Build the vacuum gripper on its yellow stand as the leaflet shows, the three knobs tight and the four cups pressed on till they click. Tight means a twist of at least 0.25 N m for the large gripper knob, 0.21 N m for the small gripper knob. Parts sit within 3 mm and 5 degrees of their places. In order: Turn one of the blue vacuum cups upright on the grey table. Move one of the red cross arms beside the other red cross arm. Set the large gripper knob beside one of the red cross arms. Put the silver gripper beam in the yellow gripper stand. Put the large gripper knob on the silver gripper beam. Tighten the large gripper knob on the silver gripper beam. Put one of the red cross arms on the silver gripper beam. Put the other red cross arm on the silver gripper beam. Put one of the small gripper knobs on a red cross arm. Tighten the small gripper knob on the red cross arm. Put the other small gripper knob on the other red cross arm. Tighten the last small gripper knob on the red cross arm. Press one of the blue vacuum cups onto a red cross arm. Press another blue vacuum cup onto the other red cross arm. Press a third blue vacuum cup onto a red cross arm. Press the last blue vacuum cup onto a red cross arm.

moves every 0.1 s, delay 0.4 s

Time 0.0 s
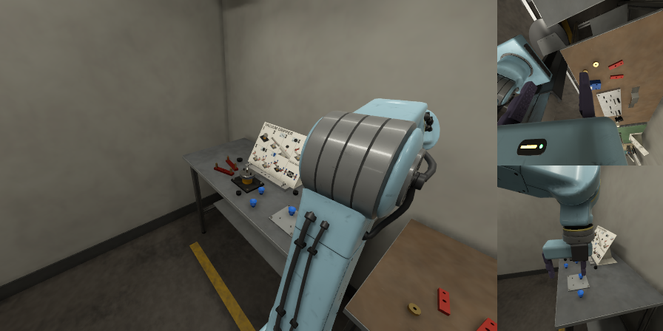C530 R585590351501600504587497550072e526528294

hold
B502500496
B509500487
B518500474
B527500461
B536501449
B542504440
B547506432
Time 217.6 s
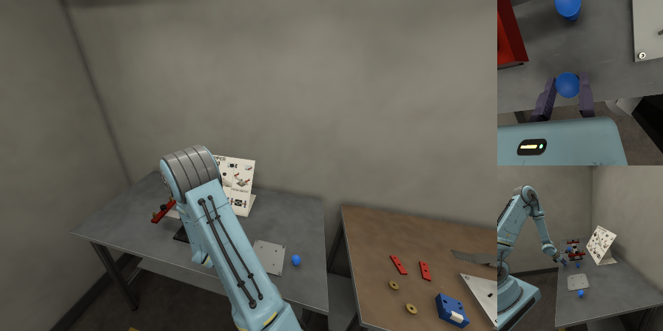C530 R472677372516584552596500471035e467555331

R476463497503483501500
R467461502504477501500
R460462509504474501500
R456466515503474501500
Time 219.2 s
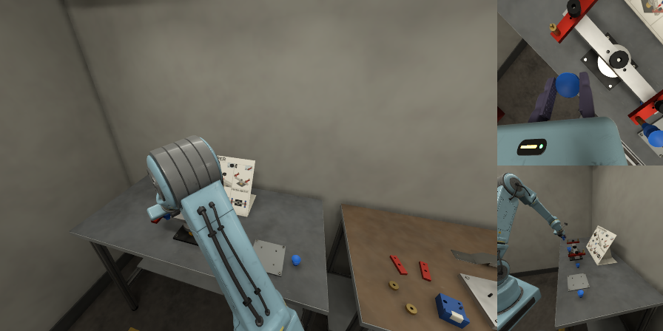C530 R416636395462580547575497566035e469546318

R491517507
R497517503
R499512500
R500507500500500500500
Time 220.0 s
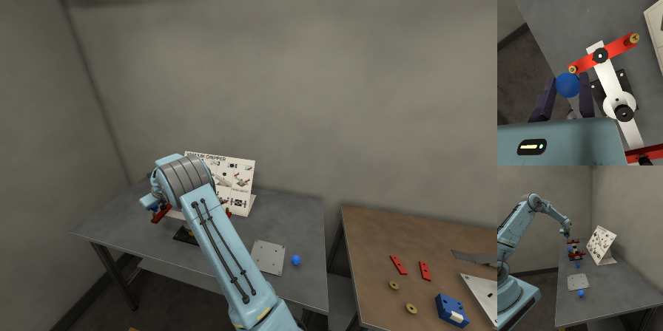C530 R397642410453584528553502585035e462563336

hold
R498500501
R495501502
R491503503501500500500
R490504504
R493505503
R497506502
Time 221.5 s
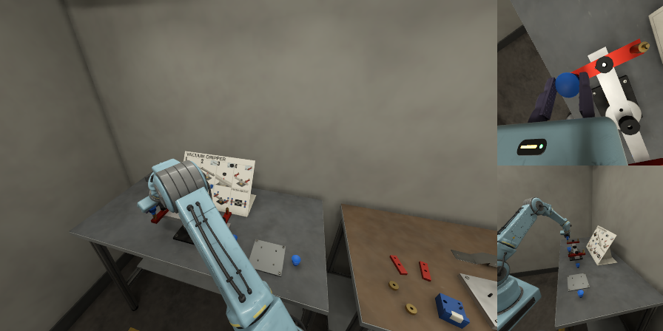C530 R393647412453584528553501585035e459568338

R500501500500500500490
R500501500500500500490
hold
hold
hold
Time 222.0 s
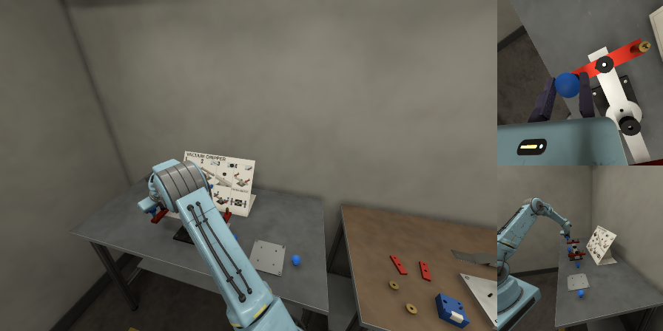C530 R393647412453584528553501585035e459568338

R500502501
R500505501
R500508501
R500512501
R500515501
R500517501
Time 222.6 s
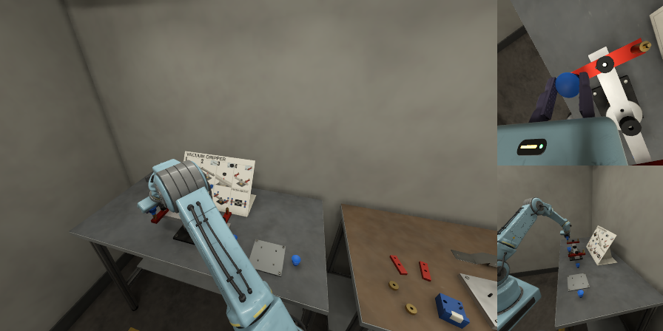C530 R393647412453583528553501585034e459568338

R500518501
hold
R500516501
R500513501
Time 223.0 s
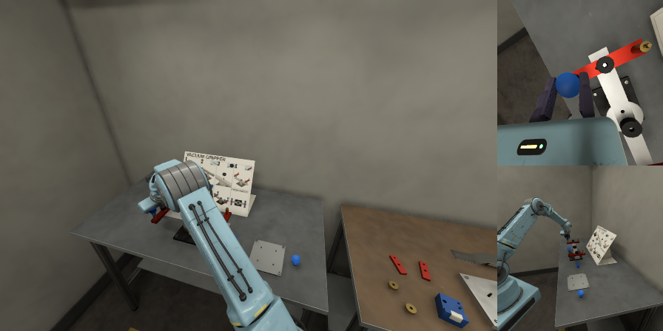C530 R393648412451583529553502585034e459568340

R500509501
R500504501
R500500501
R500496501
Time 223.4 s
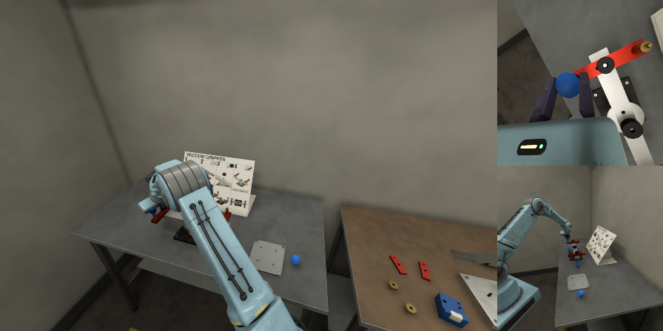C530 R392648412451582529553502585034e459568340

R500495502
hold
R500494502
hold
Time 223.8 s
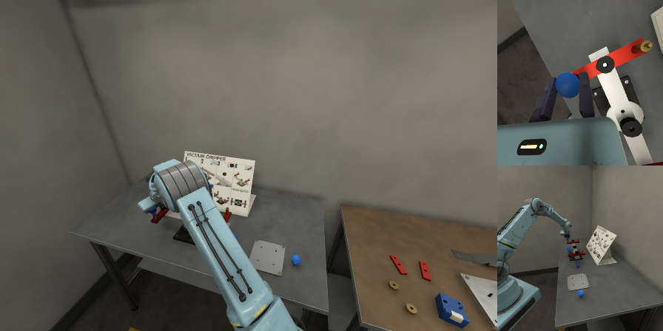C530 R393647412452583528553502585034e459568339

hold
R500497502
R500499502502500501516
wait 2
R499500500
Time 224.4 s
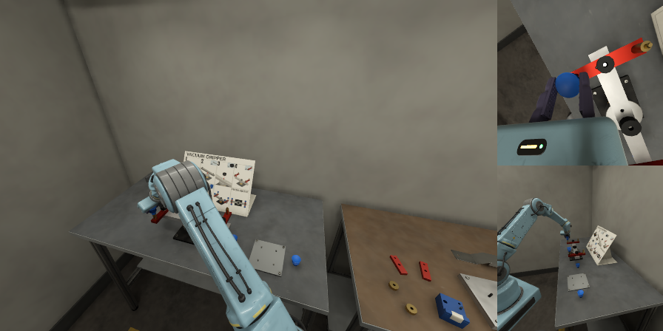C530 R393648411453584527553502585034e459568338

hold
hold
hold
R501499501
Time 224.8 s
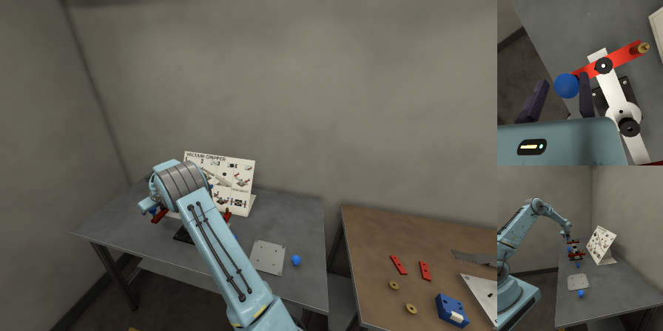C530 R393647412452583529553501585050e459568339

R502496502
R504489502
R507483501
R517481497499502499500
R529481493499503499505
R542485489499504499500
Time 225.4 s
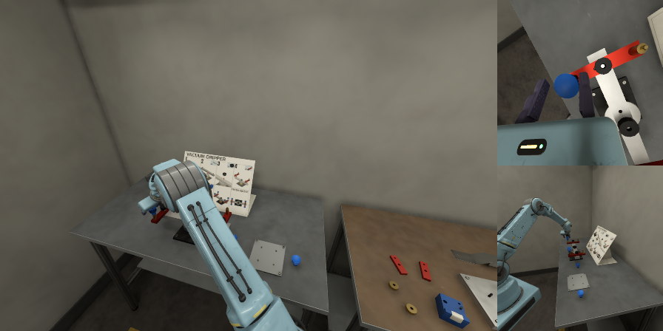C530 R393647412452583529553501585050e459568338

R553490487499505499500e534469489
R559495485498505499500
R559497484498505499500
R559499484498505498500
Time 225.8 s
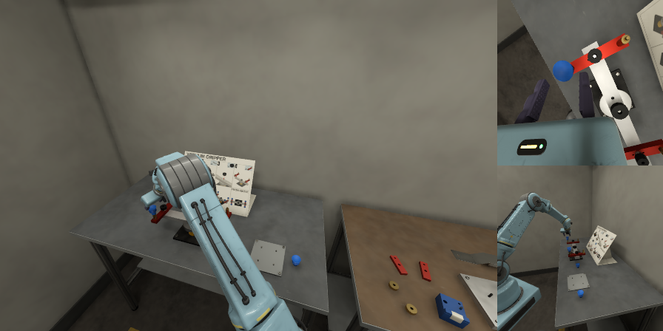C530 R401639411454584529555501584053e464560335

R559500484498505498500
R559502484499505499500
R560503484499505499500
R559504484498505499500
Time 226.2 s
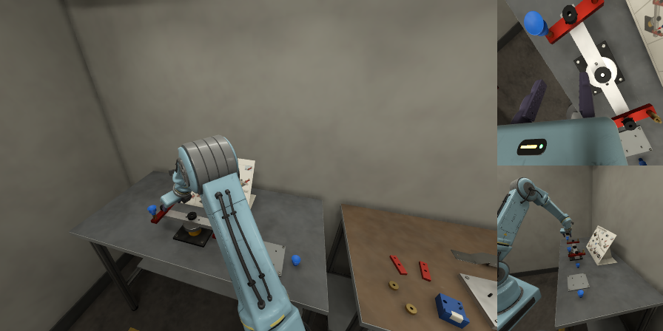C530 R425636405457585531561502579055e479548330

R559505484498506499500
R559506484499506499500
R560507484499505499500
R558508485499505499500
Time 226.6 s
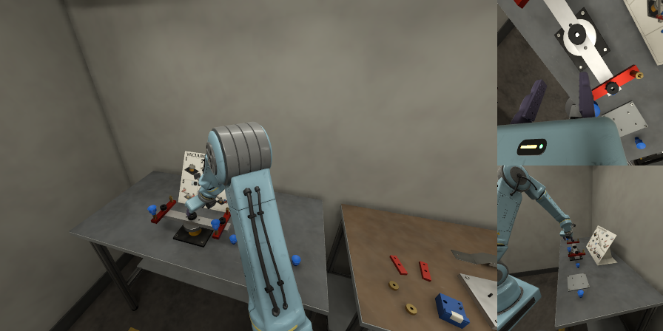C530 R451636397461586533567502574055e494539324

R559510484499506499500
R559512484499506499500
R557513484499505499500
R557515485499505499500
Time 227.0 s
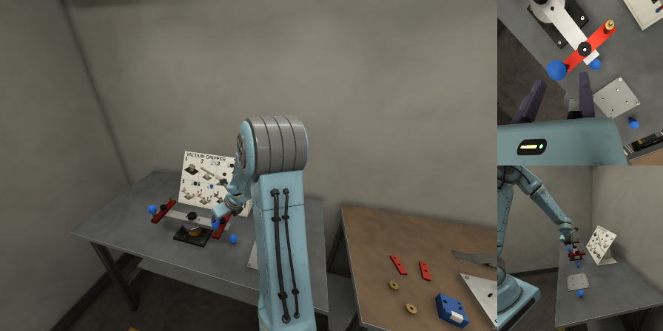C530 R477639390465587535573502569055e507535319

R557517484499506499500
R557521485499506499500
R555523485499505499500e532509510
R553527485499505499500
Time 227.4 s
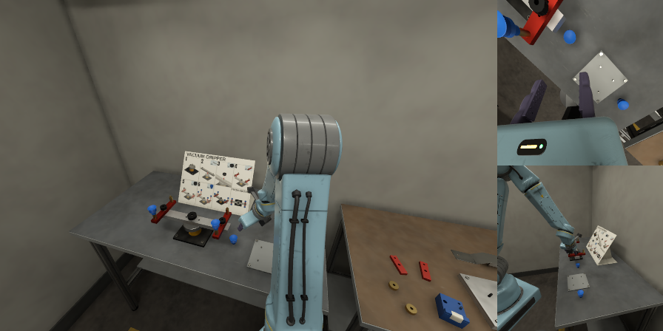C530 R503644383469588537578502562055e518534316

R550530486500506499500
R544532488500505499500
R537531490500504499500
R527525493500504499500
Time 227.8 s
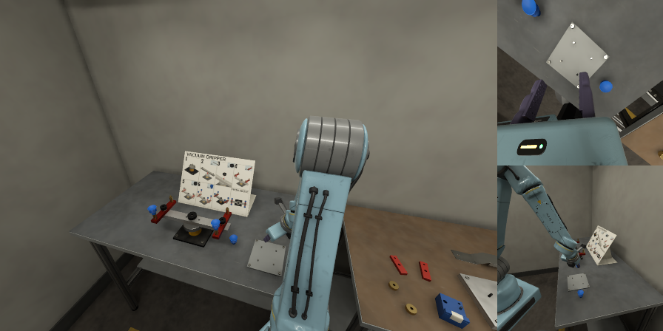C530 R528652377473589538583501556055e531536319

R516517495
R507507498
hold
R500500500
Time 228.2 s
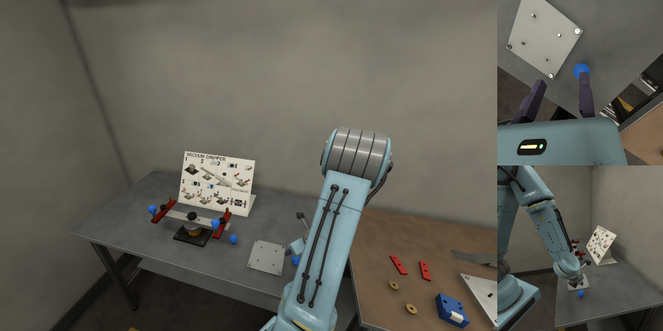C530 R547666371477589540587500549055e546544326

hold
hold
hold
hold
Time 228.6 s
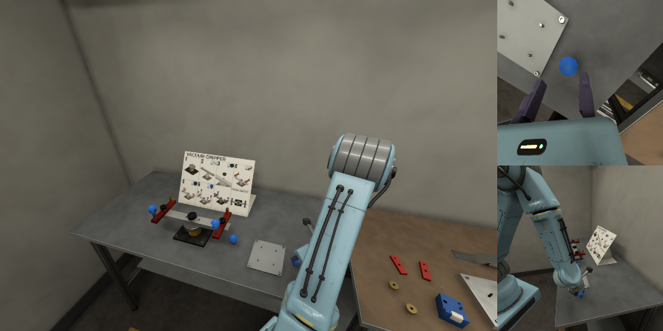C530 R552670370478589540588500547055e550548329

R499506502
R498513504
R496521506
R495524507
R495522506e497518524
R495516504e490513521
